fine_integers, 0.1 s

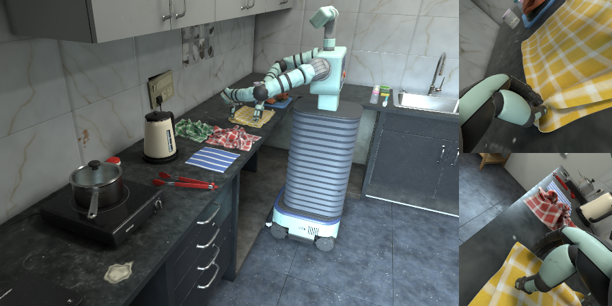R 365 156 860, 0 1 -100, 12 99 1, 48, tips 12 9 105, 18 69 106, 4 70 106. L 540 167 841, 0 0 -100, -23 97 0, 0, tips 17 -38 102, 19 -48 105, 4 -47 104. Base. Camera -186 2037 1597, 33 -83 -45, -93 -38 2
36515,15594,86012,-1826,-31342,-94,4768,1242,915,10474,1798,6932,10558,357,6956,10556,54010,16690,84143,-3678,31199,21,0,1686,-3796,10195,1898,-4787,10492,352,-4700,10418,0,0,0

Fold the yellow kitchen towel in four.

36560,15806,85153,-1828,-31350,-98,4810,1264,975,10473,1794,6953,10558,361,6976,10560,54012,16687,84147,-3678,31199,20,0,1615,-5970,8975,1611,-2883,9564,356,-3982,10070,1,3,1
